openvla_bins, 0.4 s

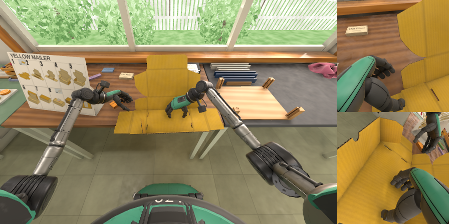R 48 21 624, 0 61 79, -100 -3 2, 61, tips 15 10 125, 21 86 126, 4 86 126, -13 86 122, -28 87 110. L -223 -43 634, 58 55 61, 3 73 -69, 63, tips 15 -8 124, 21 -86 125, 4 -86 125, -12 -86 122, -27 -88 109. Base. Head 0 45. Camera 1301, 0 -62 -79

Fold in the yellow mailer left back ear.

128 128 128 128 128 128 123 128 127 127 128 128 128 128 127 128 128 128 128 128 128 128 156 138 113 130 141 116 168 128 128 128 128 128 128 128 128 128 128 128 128 128 128 128 128 128 128 128 128
